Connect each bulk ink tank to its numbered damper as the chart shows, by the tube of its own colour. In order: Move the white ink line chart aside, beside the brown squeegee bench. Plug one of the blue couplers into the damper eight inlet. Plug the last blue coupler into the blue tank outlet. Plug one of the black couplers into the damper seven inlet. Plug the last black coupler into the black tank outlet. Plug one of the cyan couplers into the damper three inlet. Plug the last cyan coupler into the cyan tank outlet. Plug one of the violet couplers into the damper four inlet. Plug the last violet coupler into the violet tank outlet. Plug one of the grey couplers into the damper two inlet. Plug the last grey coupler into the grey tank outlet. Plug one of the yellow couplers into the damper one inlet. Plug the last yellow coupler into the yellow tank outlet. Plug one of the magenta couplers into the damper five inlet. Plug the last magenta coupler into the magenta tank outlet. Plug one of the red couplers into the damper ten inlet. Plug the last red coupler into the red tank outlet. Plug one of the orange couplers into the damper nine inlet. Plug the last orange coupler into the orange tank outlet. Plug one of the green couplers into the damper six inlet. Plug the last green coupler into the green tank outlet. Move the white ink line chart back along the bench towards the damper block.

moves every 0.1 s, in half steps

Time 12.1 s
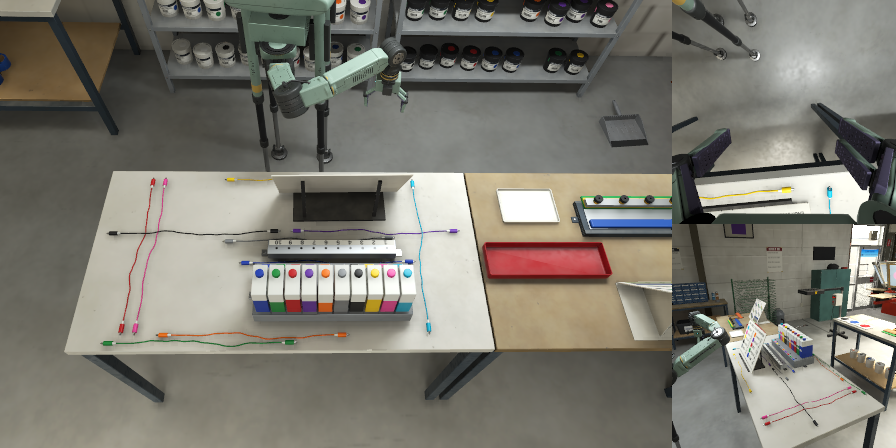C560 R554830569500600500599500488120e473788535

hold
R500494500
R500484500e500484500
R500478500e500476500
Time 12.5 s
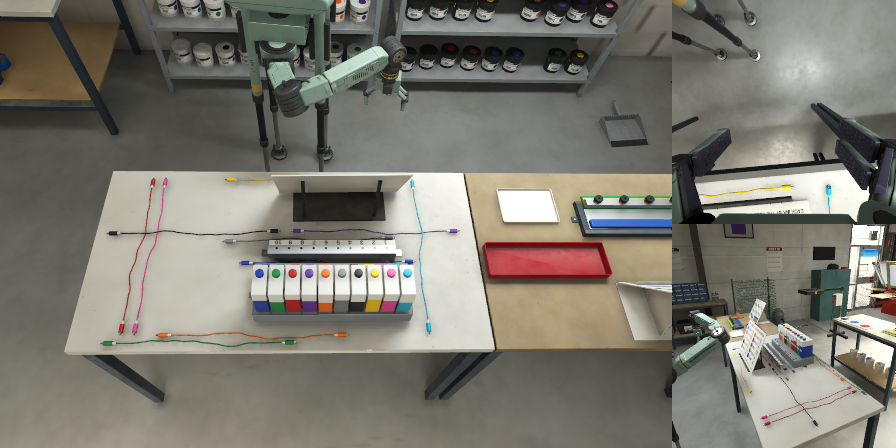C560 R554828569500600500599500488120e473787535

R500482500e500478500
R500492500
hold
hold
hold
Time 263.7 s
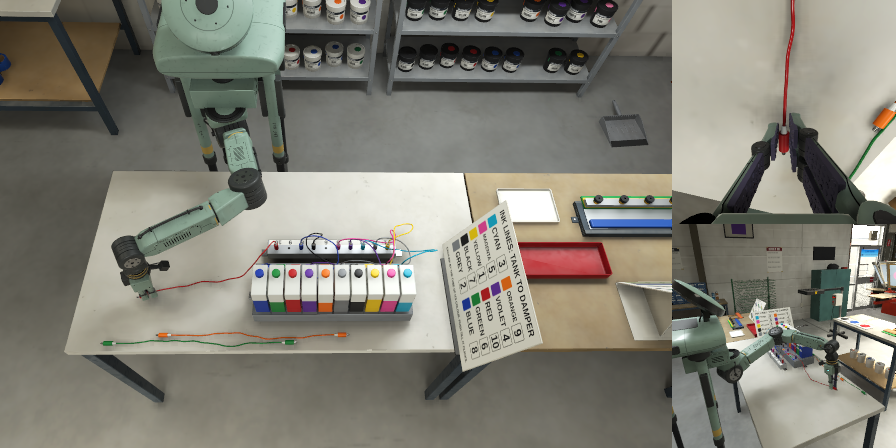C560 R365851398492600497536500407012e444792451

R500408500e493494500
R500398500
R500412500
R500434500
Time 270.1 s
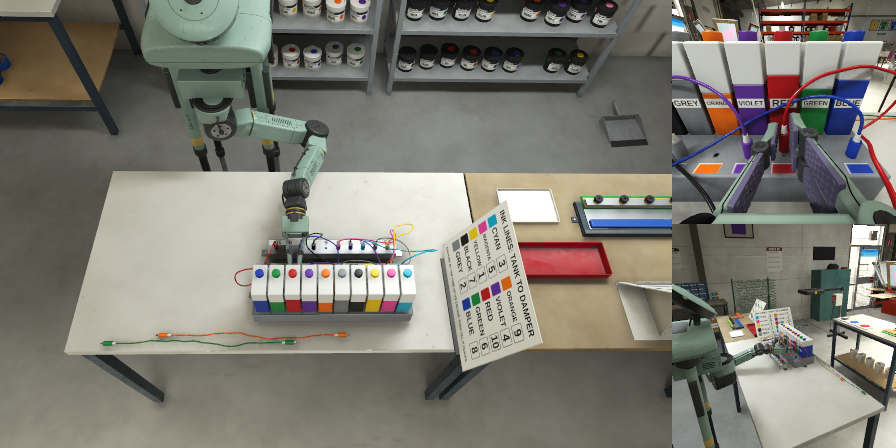C560 R477838414500520402400501500012e490857557

R500516507502500501500e503488517
R499520512e503484519
R499526512506500502500e506478519
R500534507510500502500e508474513
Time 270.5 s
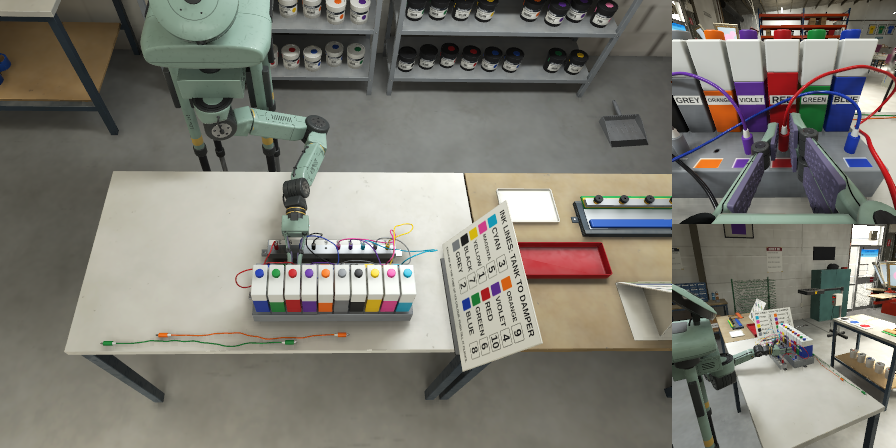C560 R476839415500518402400501501012e491854560

R500544497516500501500e513464502
R500556493518500503500e514460498
R500558493518500503500e511470495
R500546493e506486495
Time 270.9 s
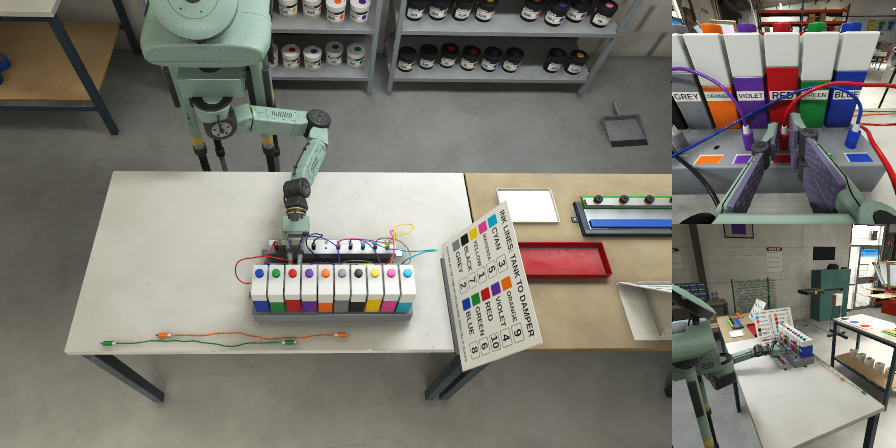C560 R477840415499520402400502501012e493849561

R499530494510498502500e504496498
R500512497505498503500
R500502497502500504500
R500496497500500503500
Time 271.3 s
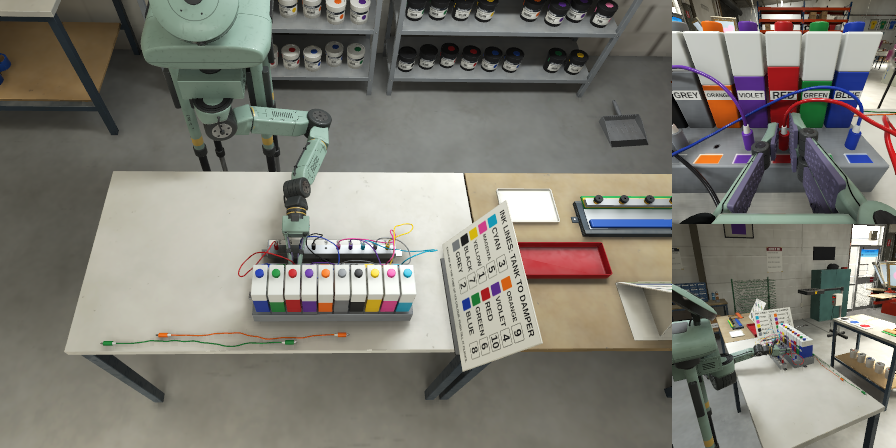C560 R477840415499522402400500501012e493847562

R498494499
hold
hold
R498494499
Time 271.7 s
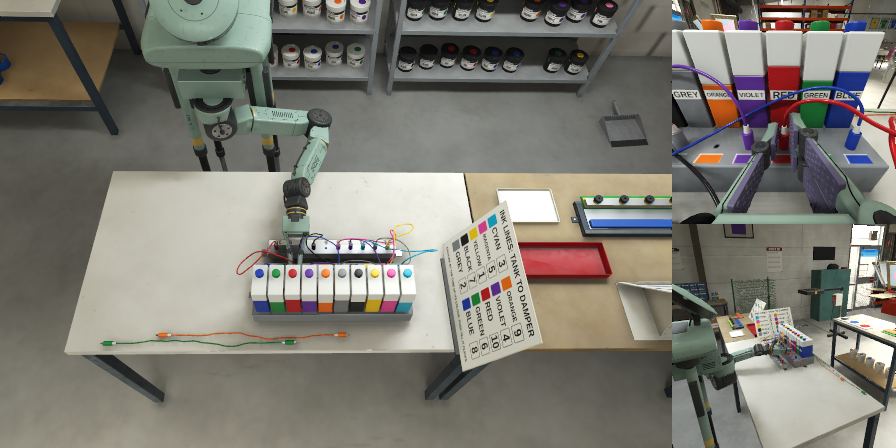C560 R477840415499522403400500501012e493847561

hold
hold
hold
hold
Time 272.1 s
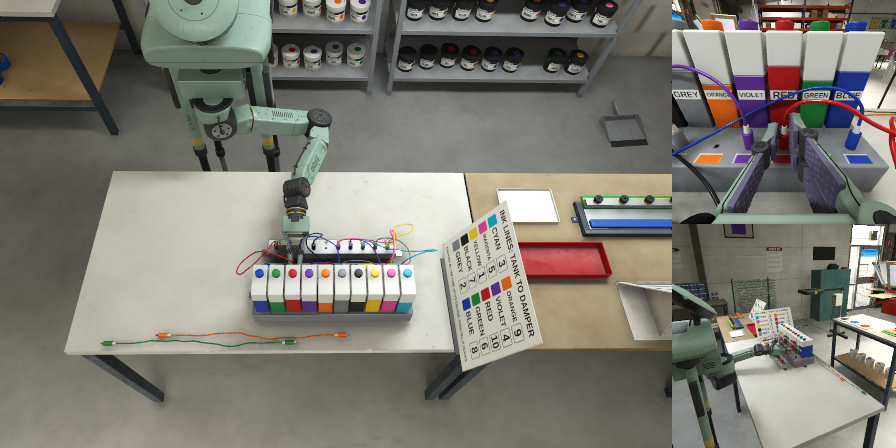C560 R477840415499522403400500501012e493847561

hold
hold
R500500500500500500500
hold
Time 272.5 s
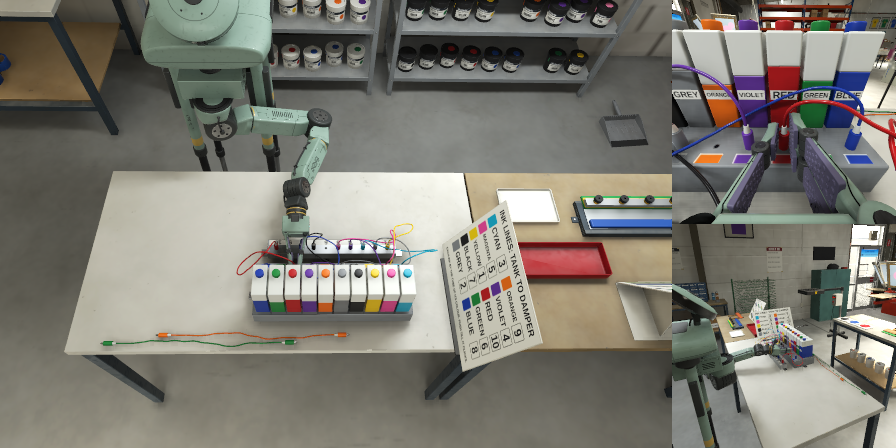C560 R477840415499523403400500501012e493846561

hold
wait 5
R500500500500500500511
hold
hold
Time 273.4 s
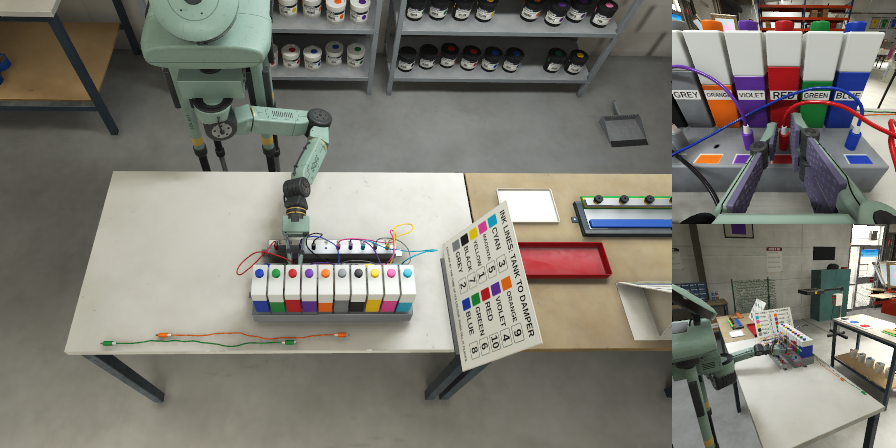C560 R477840415499523403400500501018e493846561

hold
R500498503
R499490516499500502500
R493480534502498504500
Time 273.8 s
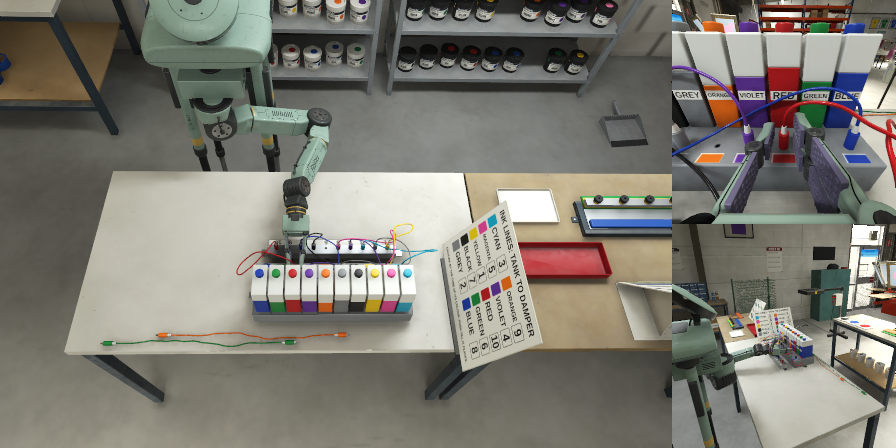C560 R477839416499522403400499501023e493846563

R482468561514496512500
R468458578528494519500
R451452580539490528500
R435450572548486533500
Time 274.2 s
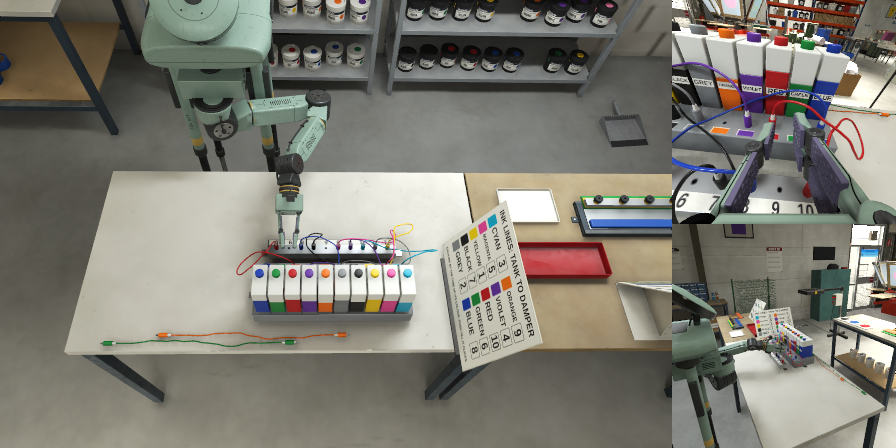C560 R470830431500539408401486494023e494829572

R420456549554482535500
R409464519556480535500e508348418
R406482478553476532500e499356372
R404494445553472529500e485368333
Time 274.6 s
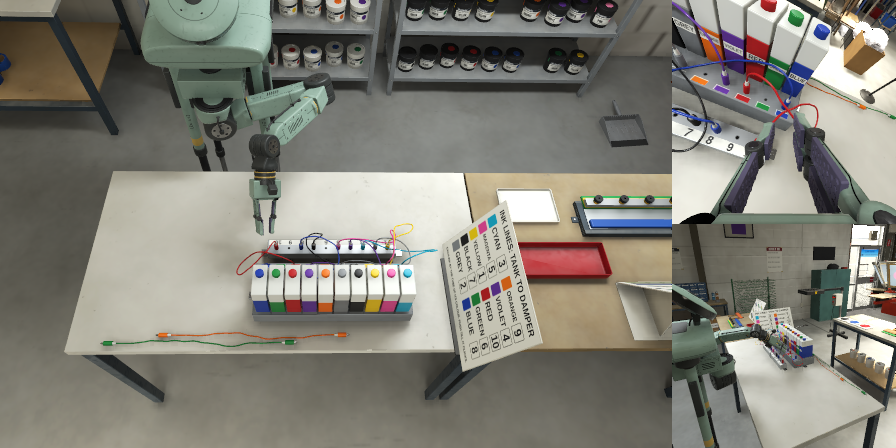C560 R452823436499571430410469470023e495799556

R410504427553470525500e465392317
R414508420553468522500e444414315
R418510418551466518500e433450317
R420510419547466513500e431506315
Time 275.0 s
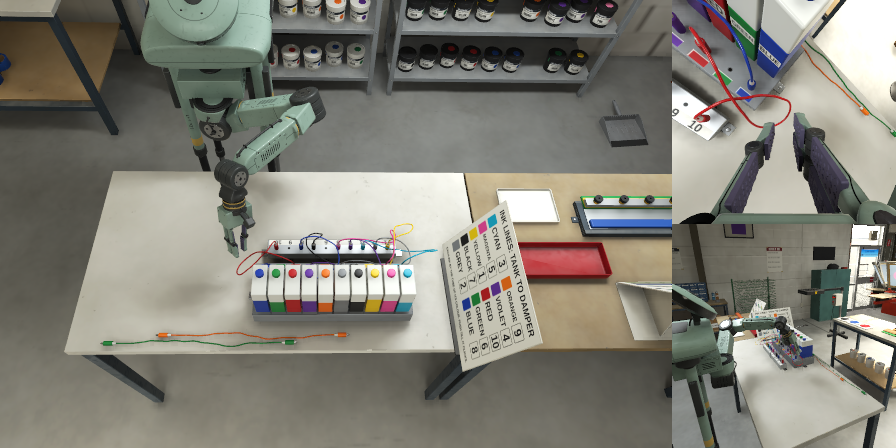C560 R433825419498593463427473438023e485780516

R418510418541466511500e426550316
R416514414533464509500e410546339
R415516412521462508500e399520373
R417512413509462504500e402506410
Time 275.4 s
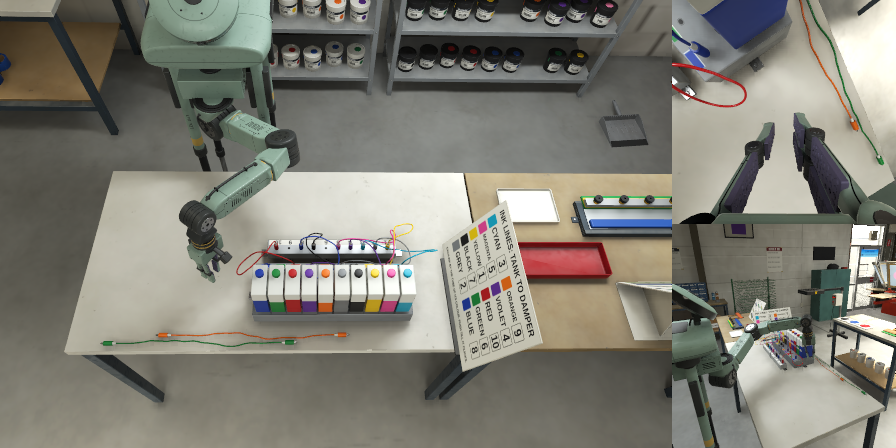C560 R415827401497599488449488415023e465788482

R419510414502462504500e402506424
R417512410498460503500e394510428
R419516409498460503500e387512438
R421516411497462505500
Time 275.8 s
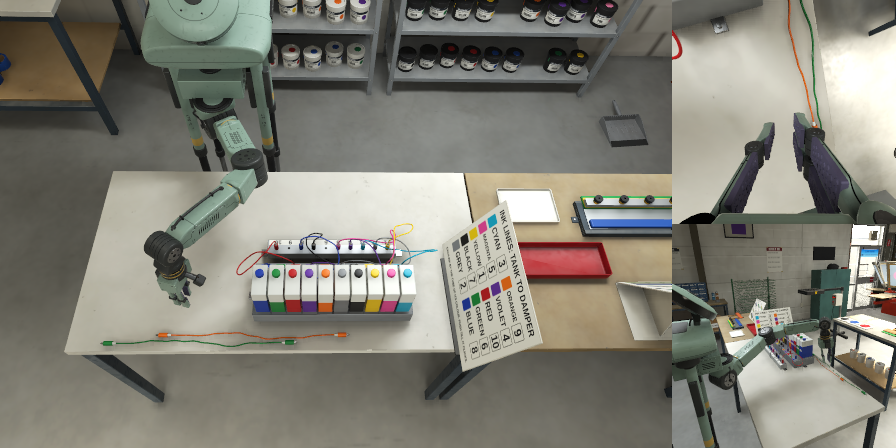C560 R397830382497599490476489403023e441789465

R431524420495466504500
R442534433496472502500
R460536453497480500500
R478532472497490500500
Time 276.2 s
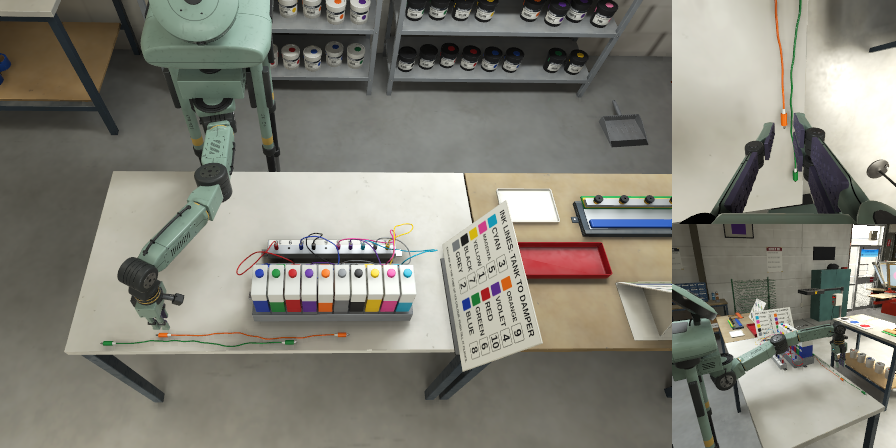C560 R384836368497599489497489401023e417795457

R496516485497496500500
R502506494
hold
hold
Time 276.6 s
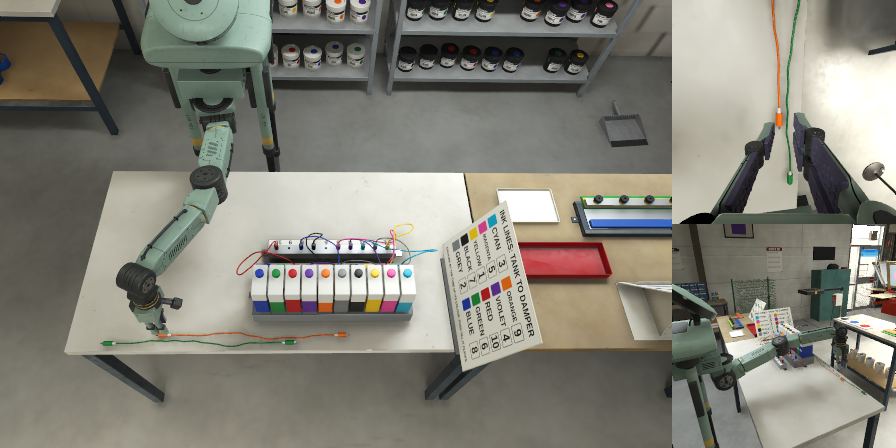C560 R383838367497599488499488401023e415797457

hold
R500522500
R500544500
R500564500
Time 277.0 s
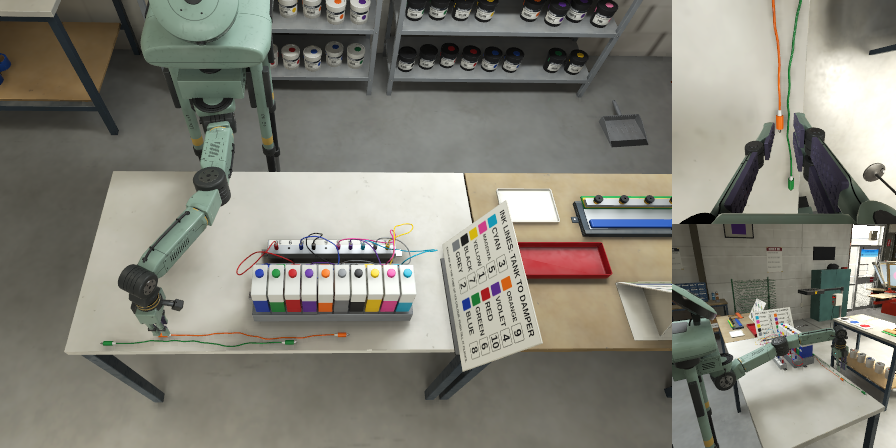C560 R383842367498599488499488401023e418799456

R500570500e529522501
R499564502e523520499
R502548501500498500500
R500530500
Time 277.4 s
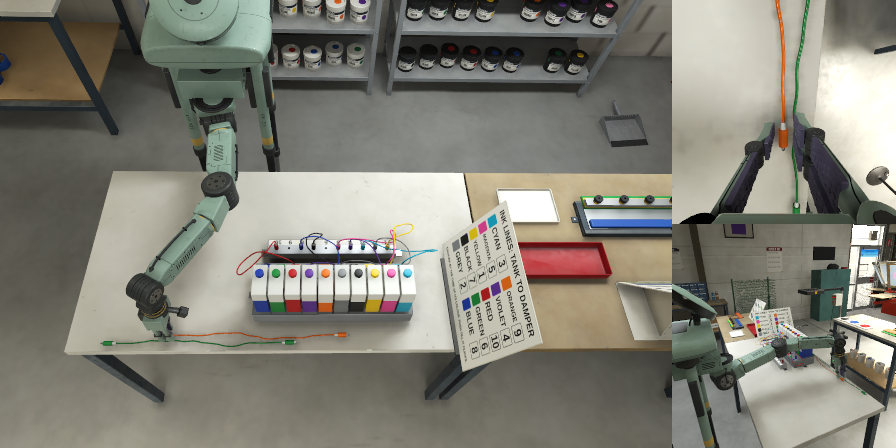C560 R383856367498599488500488401023e422804456

R500516500
R500508500
hold
hold
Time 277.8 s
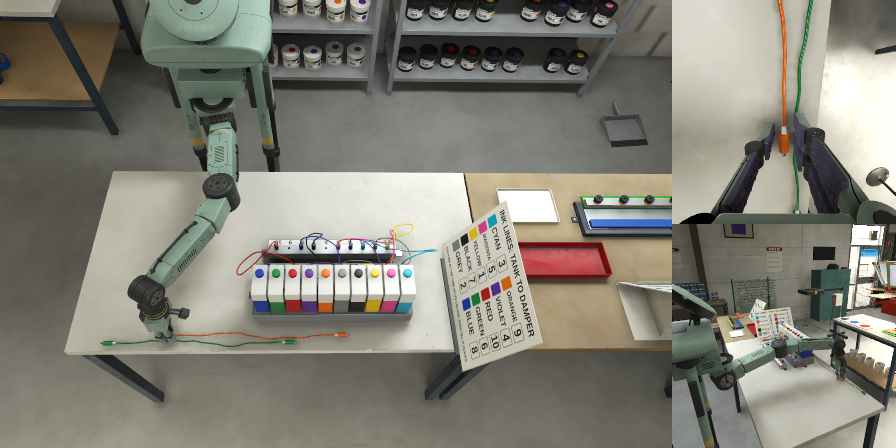C560 R383858367498599488500488401023e423805456

hold
hold
R500502500500500500476
hold
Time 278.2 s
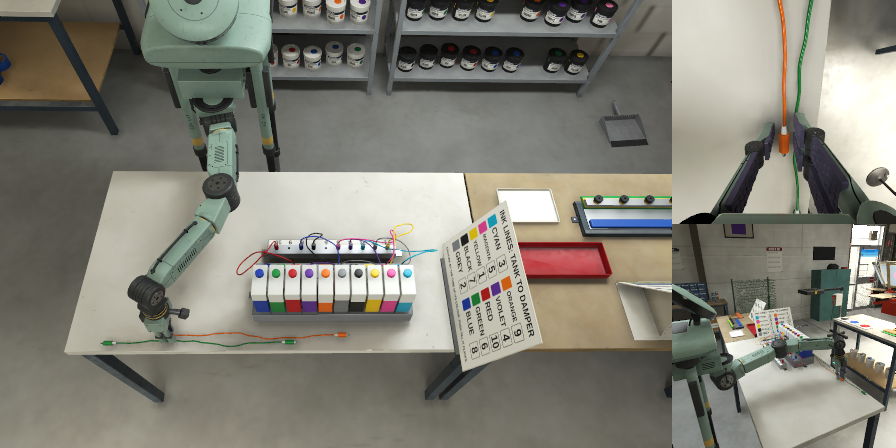C560 R383858367498599488500488401022e423805456

hold
hold
hold
hold
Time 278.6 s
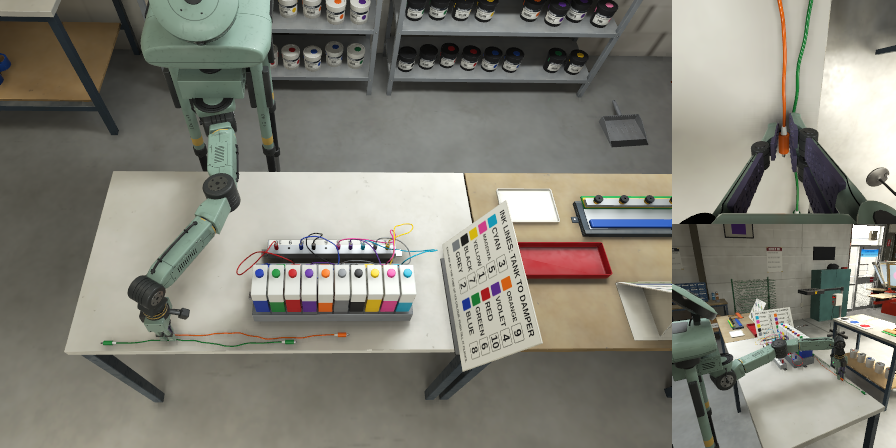C560 R383858367498599488500488401012e423805456

hold
hold
hold
hold
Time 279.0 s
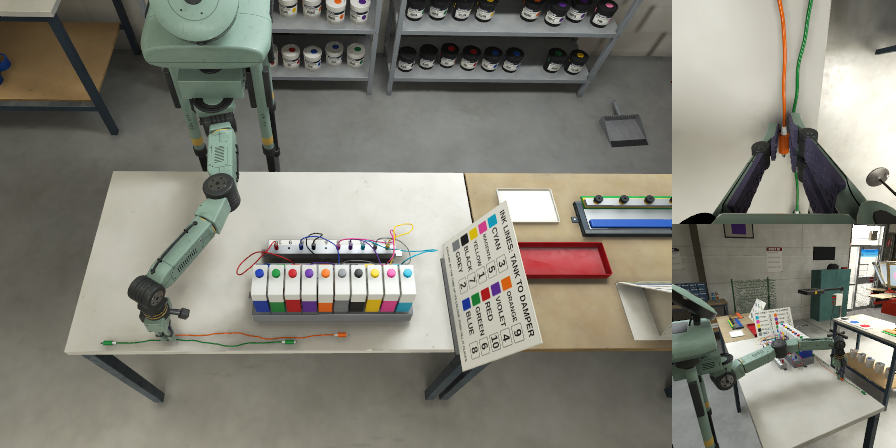C560 R383858367498599488500488401012e423805456

R501484506498500499500
R501466516497500498500
R496450541493498493500
R485448570488496486500e561444528
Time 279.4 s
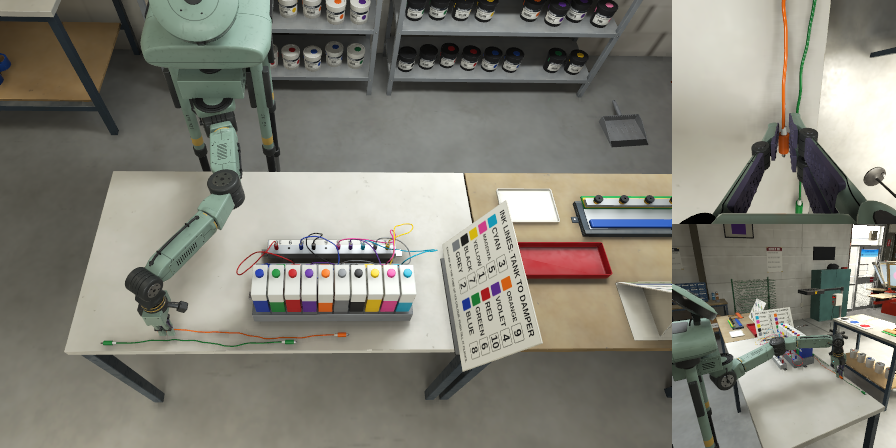C560 R383852371500599485500485401012e428801458

R474464597484496481500e562436536
R467482614482494477500e551458531
R460494623480494476500e532476520
R460496621480494476500e513490509
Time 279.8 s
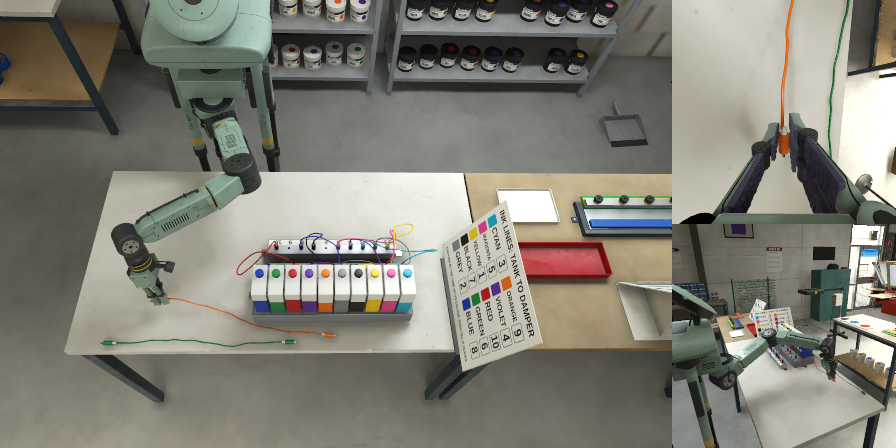C560 R376847394516594470500470405012e440791464

R457494624480494476500
R459494625480494476500
R458494622479494478500e453458501
R461496615479494478500e438460498
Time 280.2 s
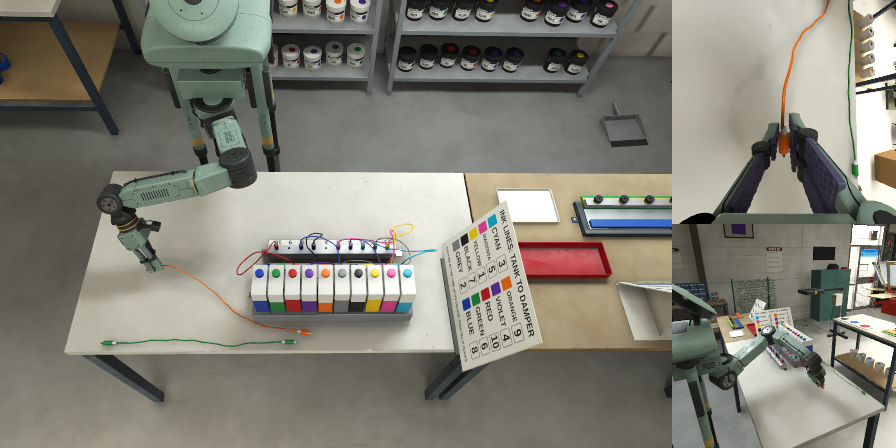C560 R368845420533584456498454411012e436785465

R469496590484494481500e439470496
R479498561491496489500e453482497
R489498529496498495500
R496500509
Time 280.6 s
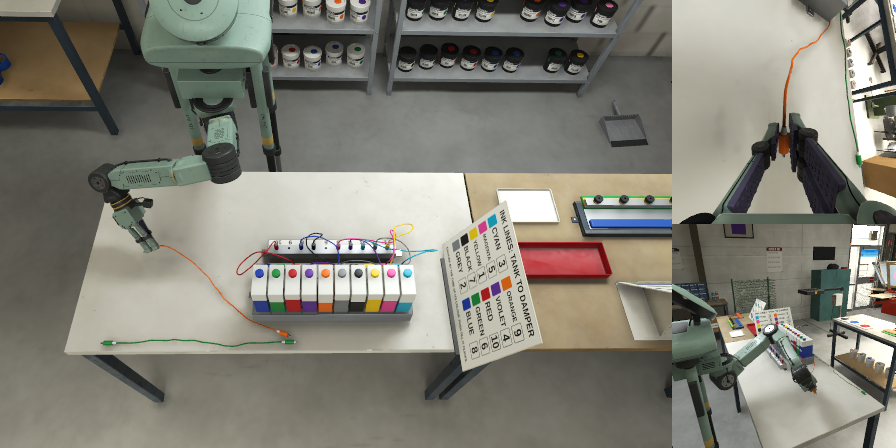C560 R363845434542576450495447415012e426780465

hold
hold
hold
B496504500
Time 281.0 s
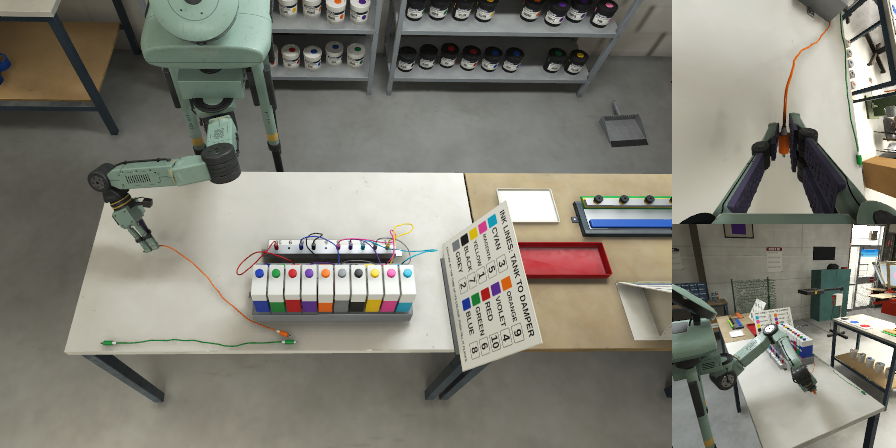C560 R363845435542576450495447415012e426780465

B489511500
B480519500
B472525500
B465532500
